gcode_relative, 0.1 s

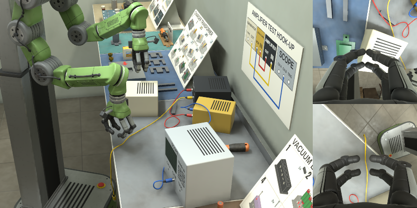R 398 -250 59, 0 0 -100, -93 38 0, 19, tips 18 -18 130, 18 18 130, -18 18 130, -18 -18 130. L 374 139 156, 9 -15 -98, 52 -84 18, 0, tips 18 10 143, 18 -6 145, -18 -7 143, -18 8 144. Base. Camera 906 -1637 1014, -22 84 -49, 97 25 0

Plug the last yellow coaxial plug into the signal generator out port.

T1 G91 G1 X0.0 Y0.0 Z0.0 A0.0 B0.0 C0.0 S19.4
T2 M100 (thumb) 0.0 -7.5 -6.5
T2 M100 (index) 0.0 9.7 -10.7
T2 M100 (middle) 0.0 8.7 -9.6
T2 M100 (ring) 0.0 -8.7 -9.7
